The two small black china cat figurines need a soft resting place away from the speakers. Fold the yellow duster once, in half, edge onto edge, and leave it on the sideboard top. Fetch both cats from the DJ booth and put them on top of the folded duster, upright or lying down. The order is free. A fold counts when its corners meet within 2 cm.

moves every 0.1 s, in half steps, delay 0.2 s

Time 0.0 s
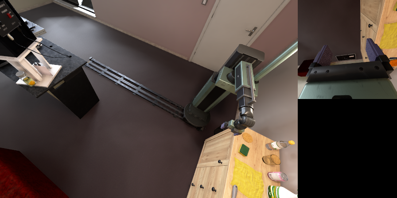C558 R678725323500600500585500447094e687677346

hold
R507500494
R516500483500498500500
R532500466
R550500450500496500500
R561500439500494500500
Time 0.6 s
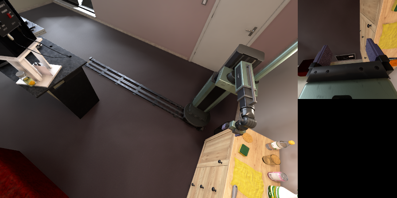C558 R680725321500600500585500448094e689677345

R566500433500494500500
R569500430498494499500
R570500428498494499500
R570500428500494500500
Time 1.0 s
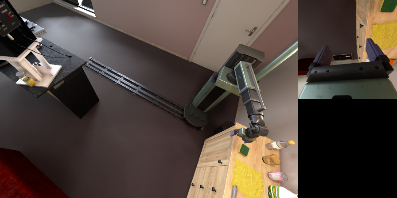C558 R694725307499600500588501452094e699677333

R570500428501494498500
R569500430499494497500
R569500430498494499500
R570500428500494500500
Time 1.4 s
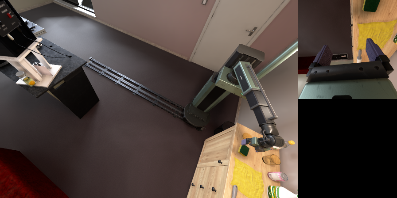C558 R708725293500600501589501455094e712677317

R570500428500494500500
R569500430498494499500
R569500430498494499500
R567500431501494498500
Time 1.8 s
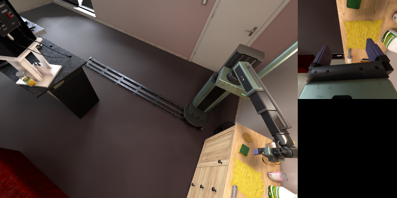C558 R724725277499600500591501459094e725677301

R561500435501496498500
R550500450498496499500
R534500467
R519500482
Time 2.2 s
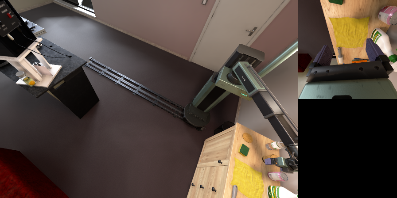C558 R739725261500600501593500463094e738677286

hold
hold
hold
hold
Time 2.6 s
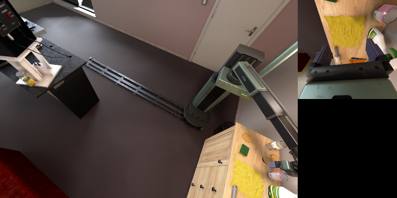C558 R744725256500600500593500464094e742677281

hold
R500506500
R500514500e501514498
R500524500e501524498
R500534500e501534498
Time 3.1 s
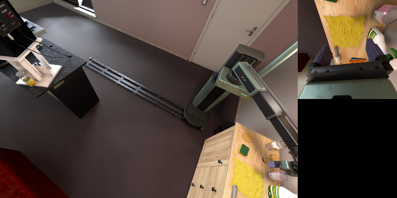C558 R744726257500600500593500464094e742677282

R500544500e501540498
R500550500e501542498
R500558500e501544498
R500556500e501542498
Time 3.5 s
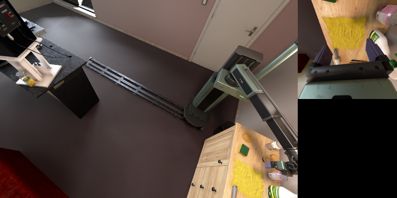C558 R744734257500600500593500464094e742684282

R500554500e501542498
R500556500e501542498
R500556500e501542498
R500556500e501542498
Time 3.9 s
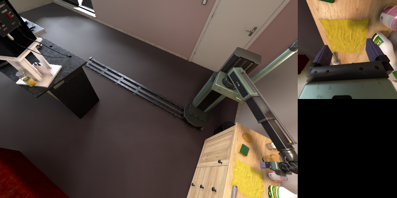C558 R744744257500600500593500464094e742694282

R500556500e501542498
R500554500e501542498
R500558500e501542498
R500556500e501542498
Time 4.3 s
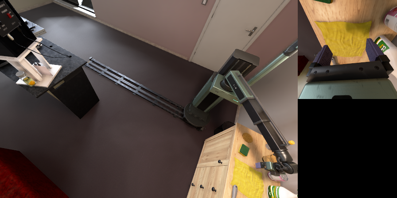C558 R744754257500600500593500464094e742704282

R500556500e501542498
R500556500e499542497
R500554500e499542497
R500558500e501542498
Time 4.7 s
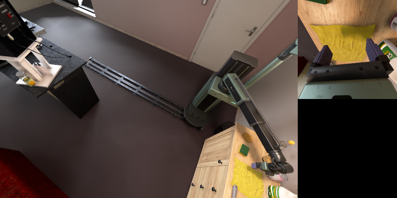C558 R744764257500600500593500464094e742714282

R500556500e501542498
R500554500e501542498
R500556500e499542497
R500552500e499542497
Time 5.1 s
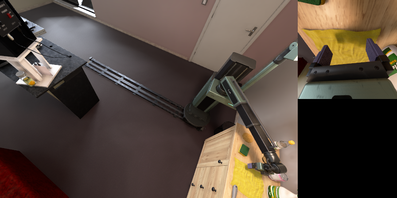C558 R744773257500600500593500464094e742724282

R500546500e499542497
R500536500e501536498
R500520500e501520498
R500506500
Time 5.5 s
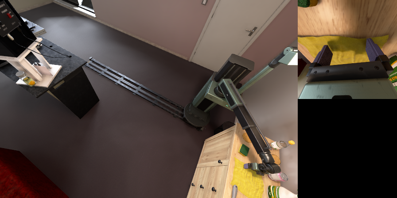C558 R744784257500600500593500464094e742734282

hold
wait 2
R500502500
R500504500
R500506500
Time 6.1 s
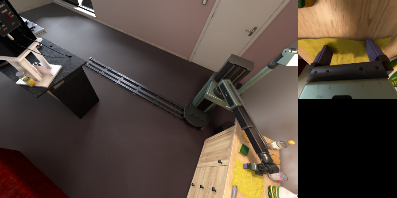C558 R744786257500600500593500464094e742737282

R500508500
R500508500
R500508500
R500506500
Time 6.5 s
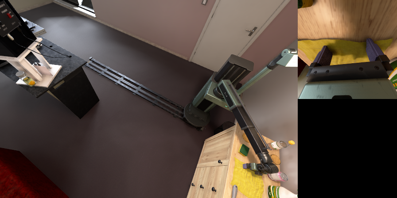C558 R744787257500600500593500464094e742738282

R500500500
hold
hold
hold
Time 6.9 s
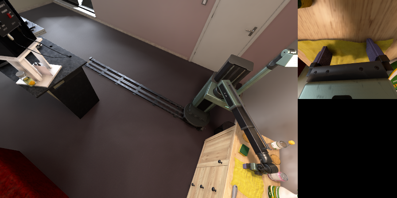C558 R744787257500600500593500464094e742739281

hold
R505500509
R512500518
R519500528
R521500531
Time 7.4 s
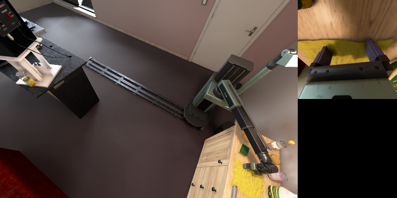C558 R744787257500600500593500464094e742739282

R518500529
R514500523
R510500513
hold
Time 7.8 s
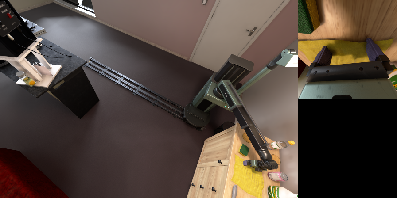C558 R748787263500600500593500464094e746739288

hold
hold
R500492500e500492500
R500480500e500480500
R500474500e500474500
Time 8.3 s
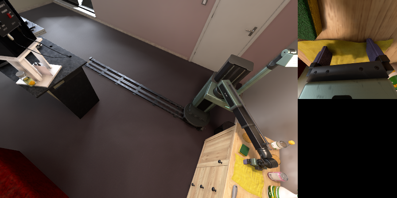C558 R749787265500600500593500464094e746739290

R500480500e500480500
hold
hold
hold
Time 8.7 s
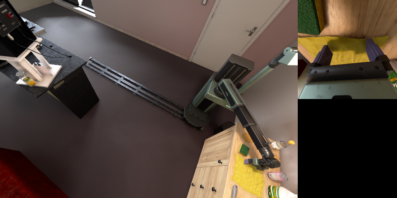C558 R749783265500600500593500464094e747734290

R487500494500490500494
R472500488500480500486
R461500483500472500500
R456500481500468500477
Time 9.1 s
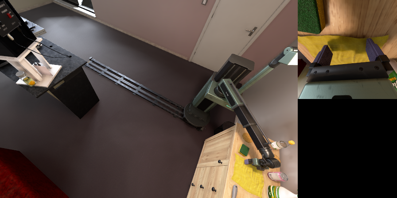C558 R748783265500600500595500467094e746734290

R453500478500466500500
R453500478500466500489
R452500479500466500500
R452500479500466500492
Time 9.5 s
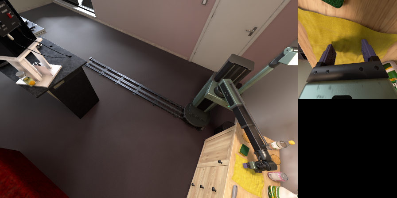C558 R739783260500600500600500491071e737734285

R452500479499466502500
R453500478499466502491
R455500478500466500500
R452500479500466500491
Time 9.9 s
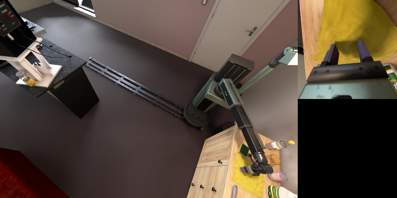C558 R728783255500600500598500518054e728734281

R452500479500466500500
R453500478500466500491
R456500477499466502500
R456500477499466502497
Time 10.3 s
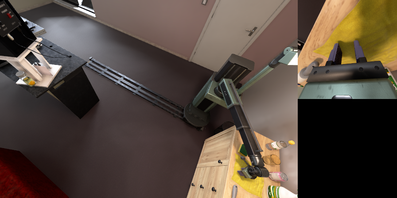C558 R717783251501600500590500543036e719734276

R458500476500466500500
R461500474503466499500
R464500473503466497500
R468500473503468497500
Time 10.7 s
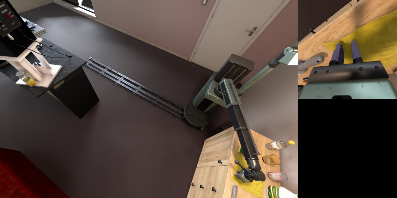C558 R708783245500600500575500566024e710734270

R474500476503470497500
R476500479503476499500
R486500487500486500500
hold
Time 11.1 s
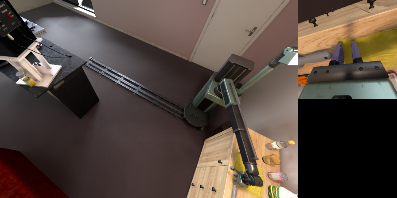C558 R700783239502600503556496583024e703734263

hold
hold
R500508500e500508500
R500518500e500518500
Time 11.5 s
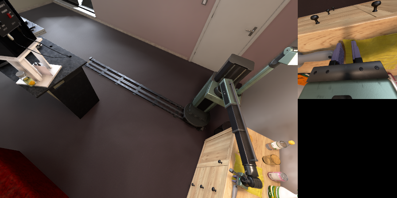C558 R699783238502600503551496586024e701734261

R500520500e500520500
R500512500e500512500
hold
hold
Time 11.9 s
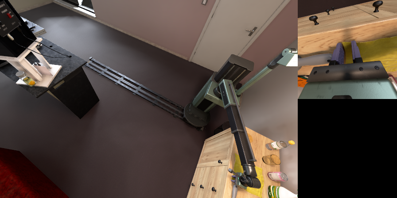C558 R699786238502600503551496586024e701737261

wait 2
R500502500
R500504500
R500506500
R500506500
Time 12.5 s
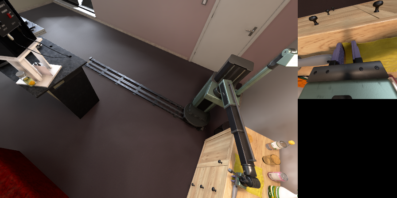C558 R699787238502600503551496586024e701738261

R500508500
R500508500
R500500500e500498500
hold
